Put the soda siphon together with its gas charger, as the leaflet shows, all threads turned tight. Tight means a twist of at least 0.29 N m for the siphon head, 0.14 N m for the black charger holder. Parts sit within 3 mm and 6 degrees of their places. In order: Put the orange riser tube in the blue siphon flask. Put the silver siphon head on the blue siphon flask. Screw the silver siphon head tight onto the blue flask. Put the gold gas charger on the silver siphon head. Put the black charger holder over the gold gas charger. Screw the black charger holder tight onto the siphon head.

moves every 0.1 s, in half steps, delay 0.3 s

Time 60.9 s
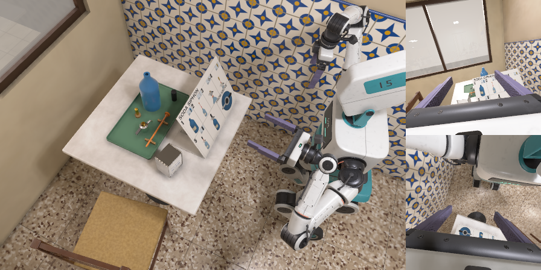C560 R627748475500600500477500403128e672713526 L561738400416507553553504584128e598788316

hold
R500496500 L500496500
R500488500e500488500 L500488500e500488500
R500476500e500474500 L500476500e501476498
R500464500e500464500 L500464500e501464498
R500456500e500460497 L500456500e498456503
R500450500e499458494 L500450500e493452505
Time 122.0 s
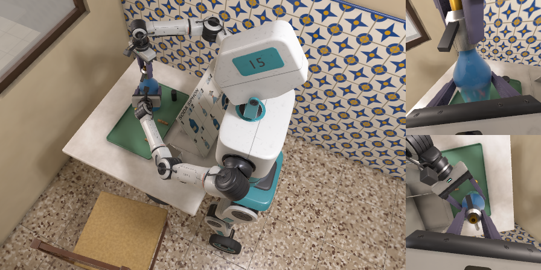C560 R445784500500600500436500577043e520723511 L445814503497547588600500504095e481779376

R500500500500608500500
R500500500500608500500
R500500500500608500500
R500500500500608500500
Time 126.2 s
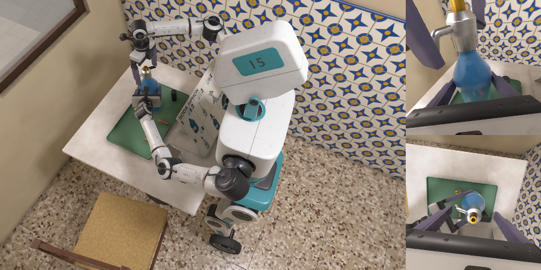C560 R446785500500600500536500593128e520721511 L445814503497547588600500504095e481779376

R500500500500392500500
R500500500500396500500
R500500500500408500500
R500500500500424500500
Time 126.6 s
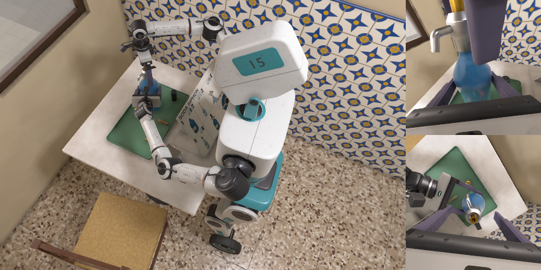C560 R446784500500600500456500590128e520722511 L445814503497547588600500504095e481779376

R500500500500454500500
hold
hold
R500500500500502500460
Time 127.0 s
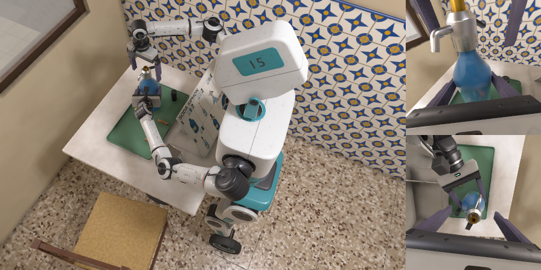C560 R446784500500600500411500546128e520723511 L445814503497547588600500504095e481779376

R500500500500500500460
R500500500500500500460
hold
R500500500500500500460
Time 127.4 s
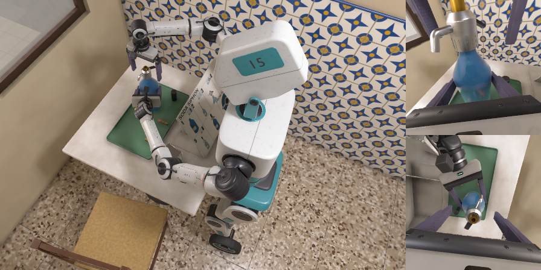C560 R446784500500600500410500544128e520723511 L445814503497547588600500504095e481779376

R500500500500500500460
R500500500500500500460
R500500500500500500460
R500500500500500500460
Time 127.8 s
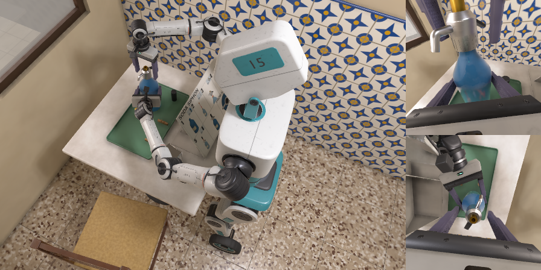C560 R446785500500600500410500543088e520723511 L445814503497547588600500504095e481779376

R500500500500500500460
R500500500500500500460
R500500500500500500460
R500500500500500500460
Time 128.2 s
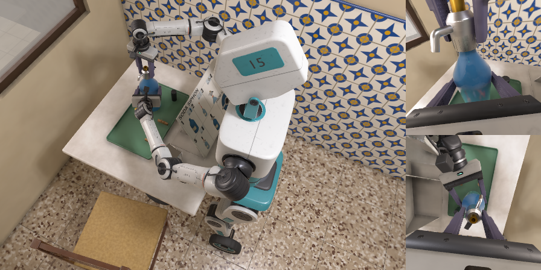C560 R446785500500600500410500543048e520723511 L445814503497547588600500504095e481779376

R500500500500500500460
R500500500500500500490
R500500500500500500490
R500500500500506500490
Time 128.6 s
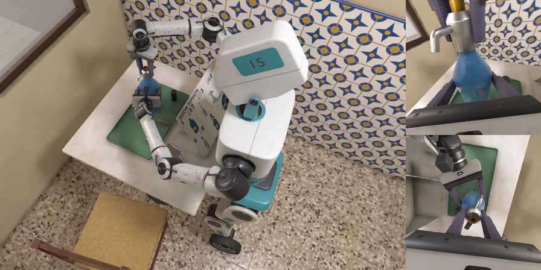C560 R446785500500600500410500543042e520723511 L445814503497547588600500504095e481779377

R500500500500530500500
R500500500500560500500
R500500500500582500500
R500500500500596500500
R500500500500602500500
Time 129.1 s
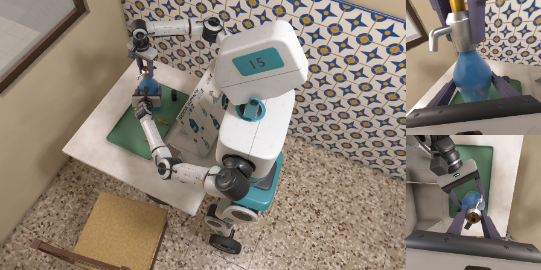C560 R446785500500600500418500557042e520723511 L445814503497547588600500504095e481779377

R500500500500602500500e503490500
R500500500500602500500
R500500500500604500500
R500500500500604500500
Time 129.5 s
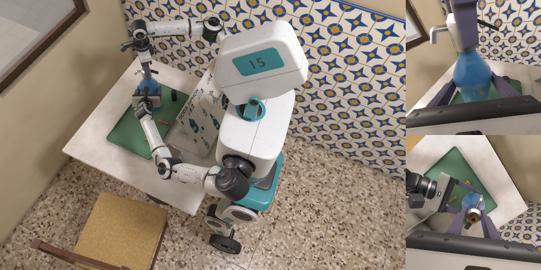C560 R446785500500600500476500597042e520723511 L445814503497547588600500504095e481779377

R500500500500602500500
R500500500500602500500
R500500500500604500500
R500500500500604500500
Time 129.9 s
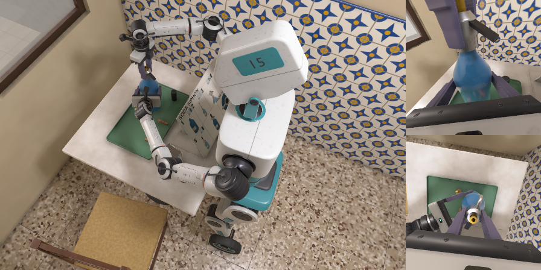C560 R446785500500600500551500586042e520721511 L445814503497547588600500504095e481779377

R500500500500600500500
R500500500500590500500
R500500500500580500500
R502500501500578500500
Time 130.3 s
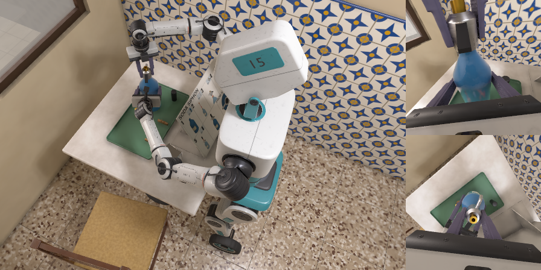C560 R446785500500600501597500525042e520721510 L445814503497547588600500504095e481779377

R502500501500578500500
R502500501500570500500
R502500501500560500500e501490498
R500500500500550500500
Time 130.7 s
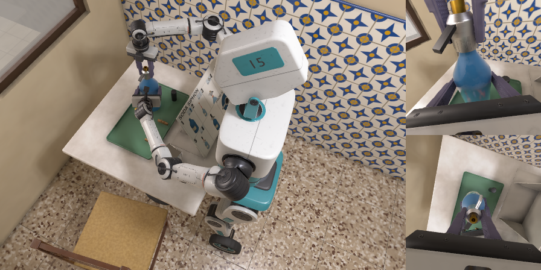C560 R445785500500600500593500464042e520720510 L445814503497547588600500504095e481779377

R500500500500540500500
R500500500500530500500
R500500500502522501500
R500500500502518501500
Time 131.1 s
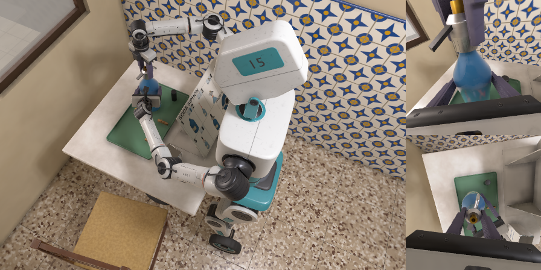C560 R446785500501600500573500431043e520719510 L445814503498547588600500502096e481779377

R500500500500512500500
hold
R500500500500504500500
hold
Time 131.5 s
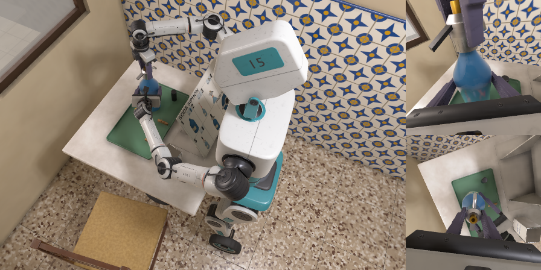C560 R446785500500600501562500422044e520719510 L445814503498547588600500502095e481779377

hold
R500500500500508500500
R500500500500514500500
R500500500500514500500
R500500500500512500500
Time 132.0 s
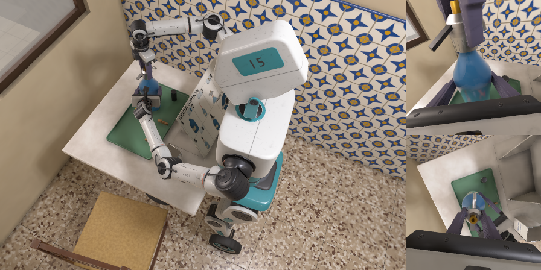C560 R446785500500600500561500421043e520719510 L445814503498547588600500502095e481779377

hold
hold
R500500500500502500519 L498500499500496500532
hold
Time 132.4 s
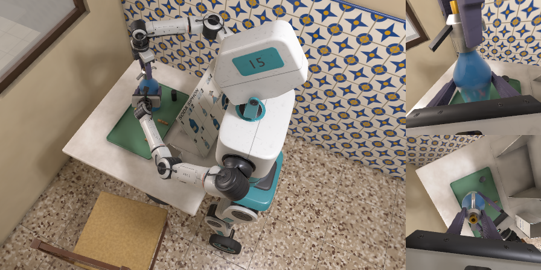C560 R446785500500600500555500416043e520719510 L445814503498547588600500502095e481779377

hold
hold
R500500500500502500500
hold
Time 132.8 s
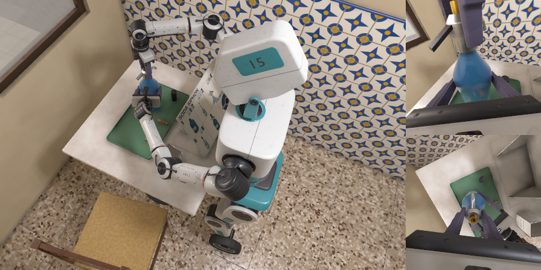C560 R446785500500600500554500416057e520719510 L445814503498547588600500502095e481779377

R500498500 L498500499
R500484500 L500492484
R500464500 L502484468
R500442497 L503472448
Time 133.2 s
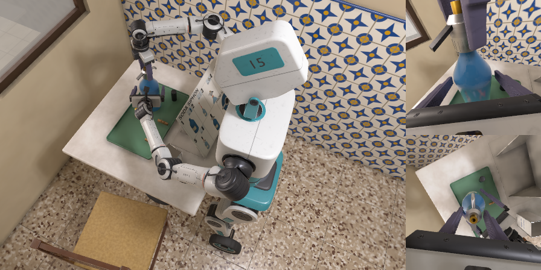C560 R446785500500600500553500415062e520719510 L445813503497547588600500504127e481779376

R501428498500500500494 L504464431500500500460
R509434505501496498500 L502462420497500498460
R520452511504492498500 L503464423492498497460e485502432
R538480520505486497500 L502484446482496493500
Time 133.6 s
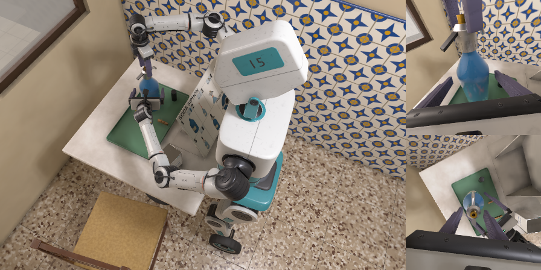C560 R446776500500600500553500415062e520716509 L445809495496547588600500504127e478781368

R555502531509480495500 L498506470472492490500
R570514541511472493500 L492518484466488491460
R581520546512468492500 L491524485466484491460
R585520547512468492500 L481538485472476493476
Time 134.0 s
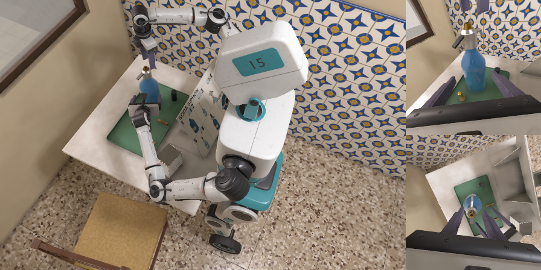C560 R452767503502600504560502420056e523711510 L446804480495555583600497507098e475781355

R583520546513466490500 L473550489481470498500
R582520545513466490500 L463560491490466503500
R579522542513466490500 L461564494499466507500
R571528536512466492500 L464560494504468508500
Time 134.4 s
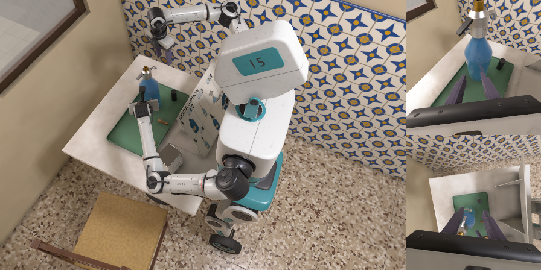C560 R469771513505599514577505437056e536711521 L442811477488572568597495523044e472776360

R559536529512466492500 L470548496505472507500
R545544518509466492500 L477534500503480505500
R531554507508466493500e527516511 L486522499502488504500
R512564494507464495500e512518507
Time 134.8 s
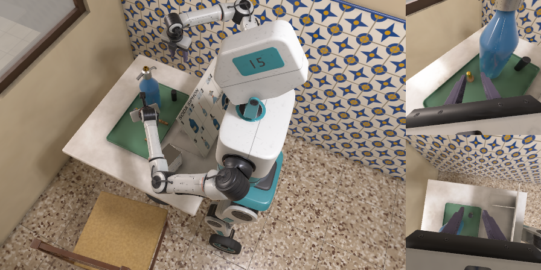C560 R486777521505597525591505460056e551714529 L434824476469572562589499546044e476781362

R497572482504464495500e493520502 L498502499
R480582471501466496500e473522496 L499500502
R467588461501466498500e461522492
R459588455500466500500
